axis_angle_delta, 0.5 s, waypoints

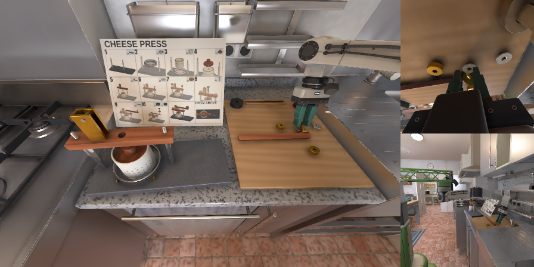R 799 -274 48, -36 8 -93, -20 -98 0, 24. Base. Head -14 48. Camera 519 176 410, 65 -16 -74, -24 -97 0

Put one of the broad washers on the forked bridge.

position: -0.1 0.1 -0.3; gripper: 0.0
base: 0.0 0.0 0.0
